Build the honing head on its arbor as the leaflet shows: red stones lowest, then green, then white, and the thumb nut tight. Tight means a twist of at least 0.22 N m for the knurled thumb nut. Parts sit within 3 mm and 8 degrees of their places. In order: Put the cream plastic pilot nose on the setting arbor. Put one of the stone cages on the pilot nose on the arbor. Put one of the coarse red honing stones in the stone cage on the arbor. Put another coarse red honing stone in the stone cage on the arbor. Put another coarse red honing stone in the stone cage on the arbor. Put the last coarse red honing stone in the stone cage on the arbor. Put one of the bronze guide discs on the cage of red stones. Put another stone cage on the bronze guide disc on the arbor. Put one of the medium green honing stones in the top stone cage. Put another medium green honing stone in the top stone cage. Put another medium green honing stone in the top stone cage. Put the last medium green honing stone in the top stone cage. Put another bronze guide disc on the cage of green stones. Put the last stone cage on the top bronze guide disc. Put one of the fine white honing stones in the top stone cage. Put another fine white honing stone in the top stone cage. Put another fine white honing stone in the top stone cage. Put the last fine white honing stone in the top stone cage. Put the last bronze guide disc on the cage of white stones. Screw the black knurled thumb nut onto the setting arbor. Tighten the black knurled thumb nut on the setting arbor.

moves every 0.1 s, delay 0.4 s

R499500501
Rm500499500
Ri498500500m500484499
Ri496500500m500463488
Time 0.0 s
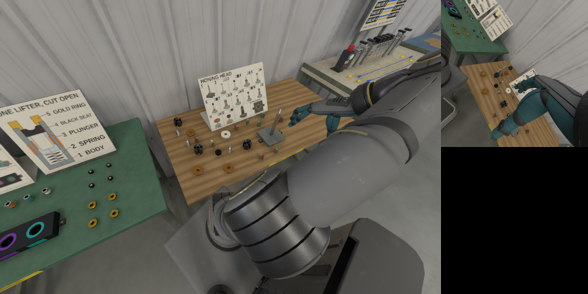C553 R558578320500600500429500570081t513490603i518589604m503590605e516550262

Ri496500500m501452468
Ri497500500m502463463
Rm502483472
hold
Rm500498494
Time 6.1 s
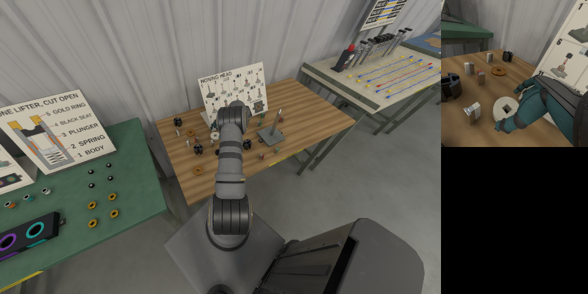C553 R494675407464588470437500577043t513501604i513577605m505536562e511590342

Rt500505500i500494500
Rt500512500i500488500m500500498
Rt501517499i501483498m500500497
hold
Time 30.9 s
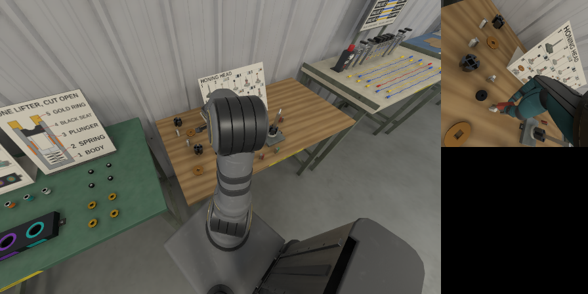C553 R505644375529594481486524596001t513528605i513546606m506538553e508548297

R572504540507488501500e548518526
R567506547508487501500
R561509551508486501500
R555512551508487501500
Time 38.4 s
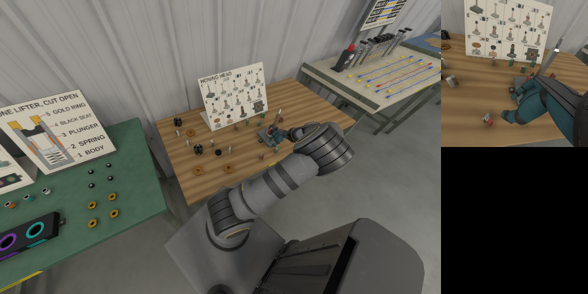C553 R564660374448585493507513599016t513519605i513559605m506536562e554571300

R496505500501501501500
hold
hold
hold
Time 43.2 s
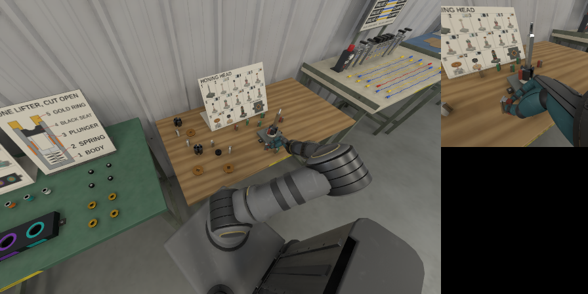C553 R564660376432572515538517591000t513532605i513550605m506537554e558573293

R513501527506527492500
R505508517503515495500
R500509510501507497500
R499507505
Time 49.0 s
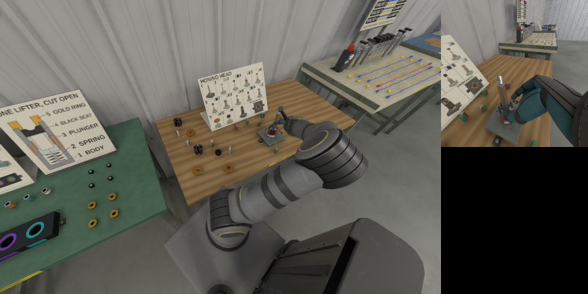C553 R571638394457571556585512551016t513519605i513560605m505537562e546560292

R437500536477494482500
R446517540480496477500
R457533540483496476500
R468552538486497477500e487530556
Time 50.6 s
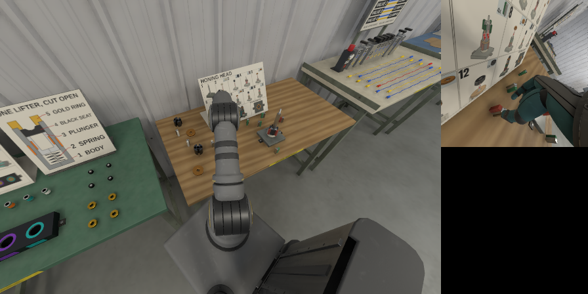C553 R524666424506599492583500556016t513519605i513560605m505537562e504585340

hold
hold
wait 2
R501509500500498500500t500506500i500496500
R501517500500497500500
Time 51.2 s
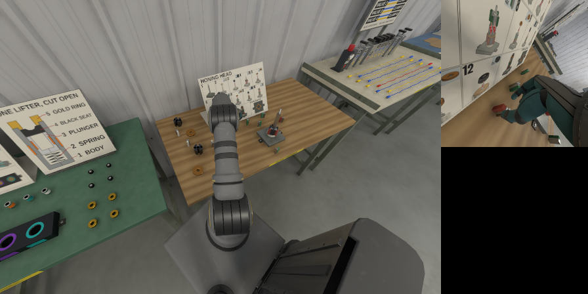C553 R524668424506599491583500557016t513519605i513560605m505537562e504586340

R501521499500497500500t500506500i500496500
R500516499500498500500t500506500i500495500
R500509500t500505500
R500504500t500505500i500495500
Rt500505500i501495500
Rt500506500i501495500
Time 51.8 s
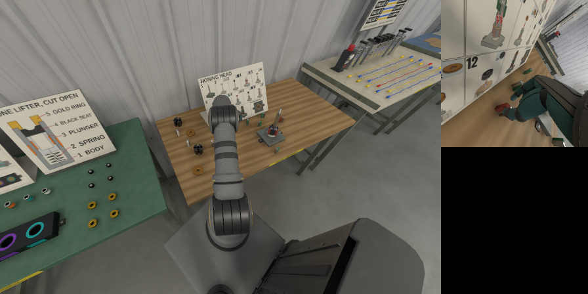C553 R524673424506599491581500559010t513525605i513557605m505537562e504588341

Rt500506499i501495500
Rt500504498i500497499
Rt501507497i501493497m500500498
Rt501508497i501492497m500500497
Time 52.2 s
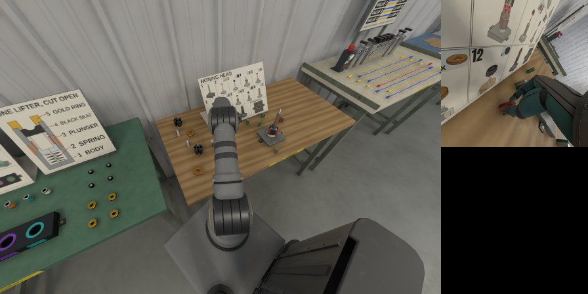C553 R524675424506599492581500559002t513530605i513552605m505537562e504589342

hold
Rm500500497
hold
R500498500
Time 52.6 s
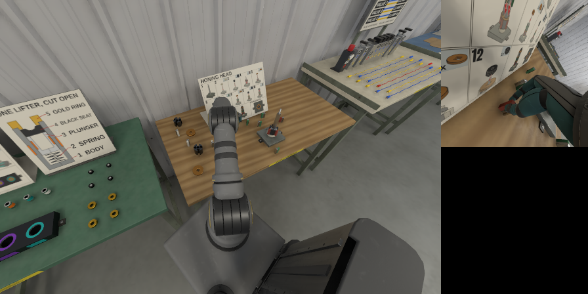C553 R524675424506599492581500559000t513532605i513551605m505537562e504589342

R500493500m500500497
R502485500
R510475499499501500500
R523467497498502501500m500500498
R542464495497504502500e527483493
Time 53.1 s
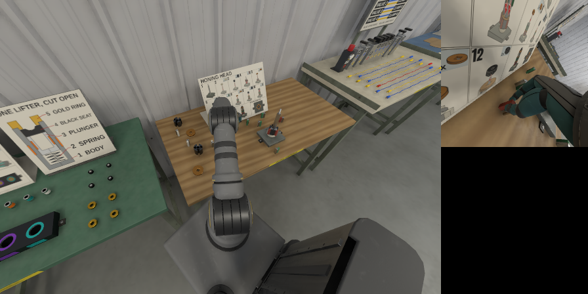C553 R524675424506599492580500559000t513532605i513550605m505537558e504589342

R559465493496505503500
R571467492495507504500
R575469491494507504500
R574471491495507504500
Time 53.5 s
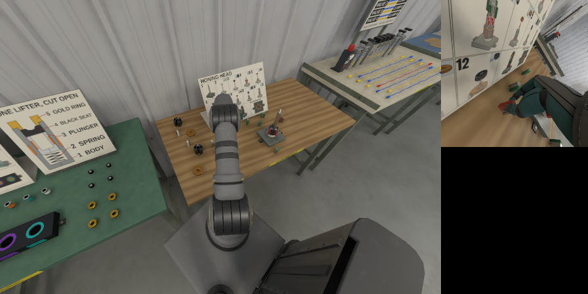C553 R527668423506599491581501559000t513532605i513550605m505537555e505585340

R569476490495506504500
R555487489497505503500
R539498489498503502500
R521506491499502501500
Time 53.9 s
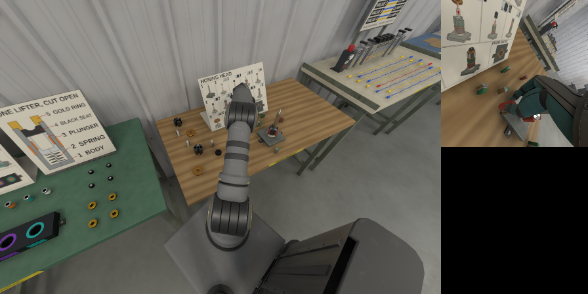C553 R549657421500599485585507552000t513532605i513550605m505537554e518583338

R510508493
R503506496
hold
hold
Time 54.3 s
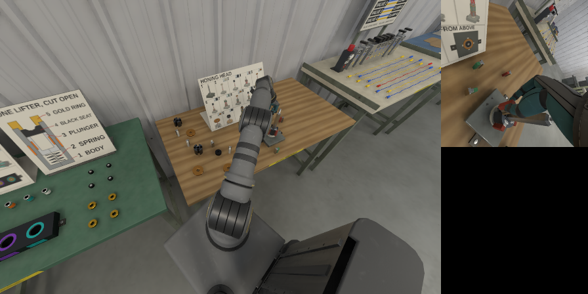C553 R570651417495598481588513546000t513532605i513550605m505537554e527587337

hold
hold
hold
hold
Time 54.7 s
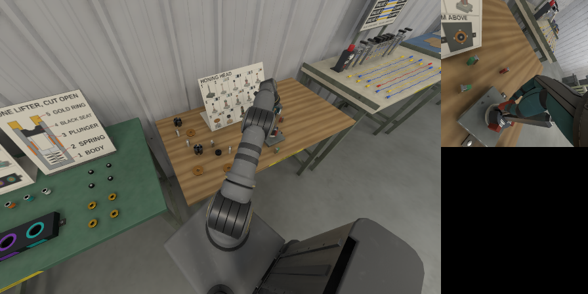C553 R573654415495598480588514546000t513532605i513550605m505537554e529587337

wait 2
R499502499502499498500
R498504497505498496500
R498504496
R499503497
R501502500
R502501502501500499500
R501501501502500496500
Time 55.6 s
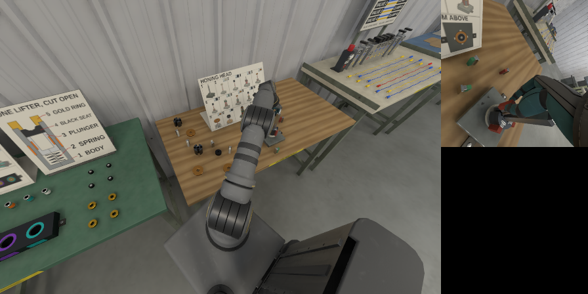C553 R572655415498599483587510547000t513532605i513550605m505537554e528585336

R498502499503500494500
R495503497504500491500
R493503496505500491500
R494502497504500493500
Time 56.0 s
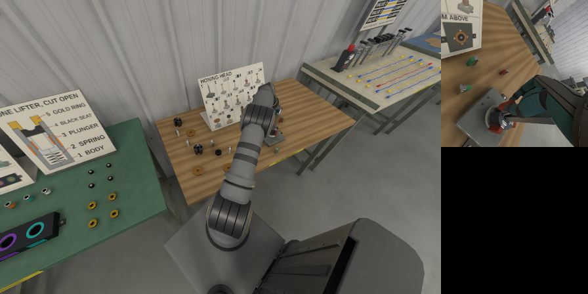C553 R573656415499599485587508548000t513532605i513550605m505537554e528583336

hold
hold
hold
R499507500501499498500
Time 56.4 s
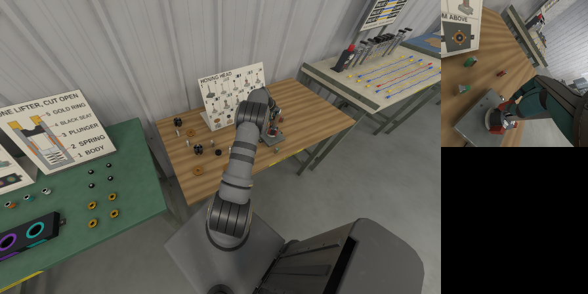C553 R572657414508599490588497548000t513532605i513550605m505537554e523580335

R499513500501498497500t500506498i500494498
R498513501t500505499i500495499m500500501
R499507502
R499506501t500504499m500500502
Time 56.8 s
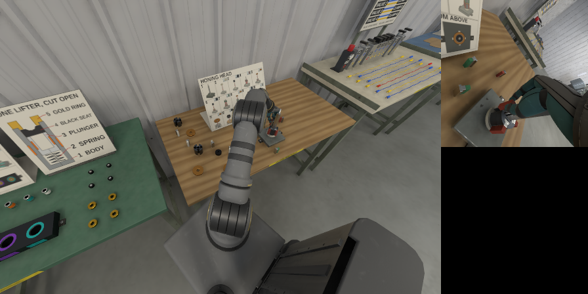C553 R571657414510599491588495548000t513532605i513550605m505537554e521579335

R500508500i501496499m500500502e503504501
R499512500m500500502
R500512500m500500502
R499509500
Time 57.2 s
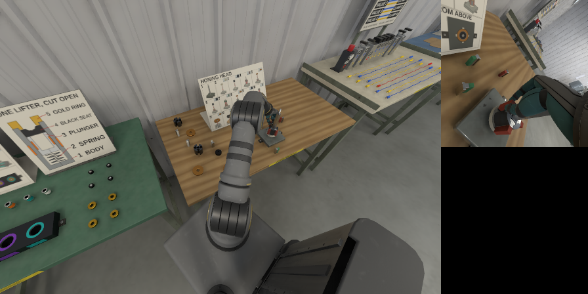C553 R571661414513599492587492549000t513532605i513550606m505537555e520580336

hold
Rm500500501
hold
Rt501504499
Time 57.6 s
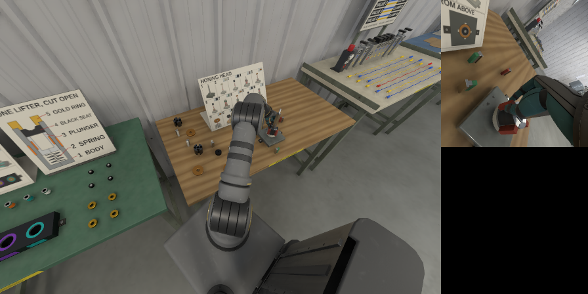C553 R571664414513599492587493549000t513531605i513550606m505537557e521582337

Rt500503499i500497499
Rt500501500i500499500
R500501500t500499500i500501500
Rt500499500i500501500
R500500500t500498500i500502500
Rt500497500i500503500
R499498500t500492500i500506500
R498495501t500490500i500507500m500500502
R497491503i500505500
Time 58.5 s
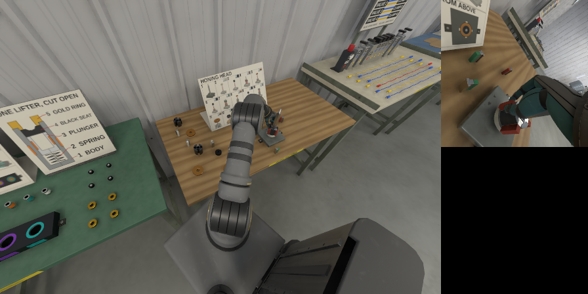C553 R571665414513599492587493549001t513530605i513552606m505537558e521583337

R496485507t500496499
R494480511m500500502
R493479512i499500500
R493483511
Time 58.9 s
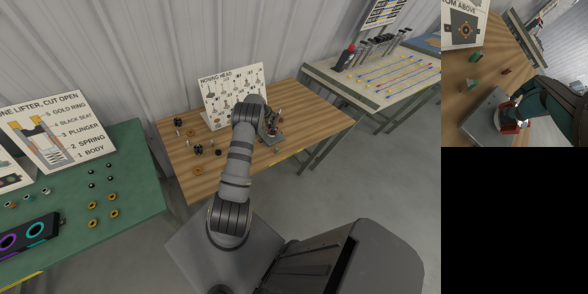C553 R571665414513599492587493549010t513524605i513557606m505537559e521582337

R496490507m500500501
hold
R499498501
hold
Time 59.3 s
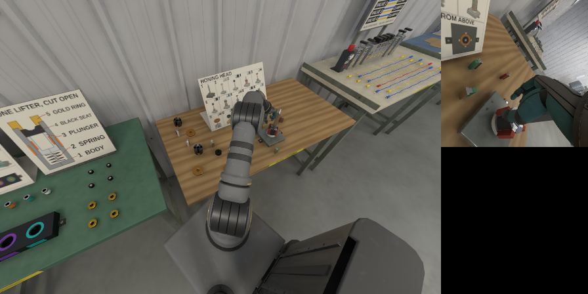C553 R570659417513599492587492549015t513520604i513559606m505537561e521582337

hold
R499497500
R500491500e501490499
R500483500e502482499
R500478500e501476499
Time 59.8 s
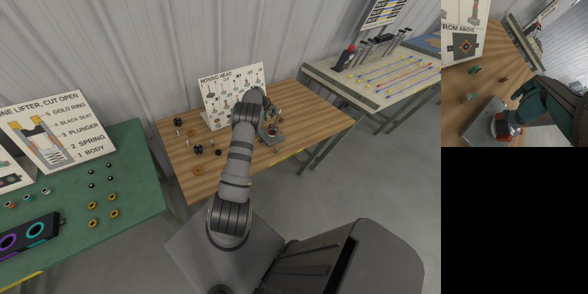C553 R569656419513599492587493549015t513520604i513559606m505537562e520582337

R500482499e500481500
R499489500
hold
R499498500
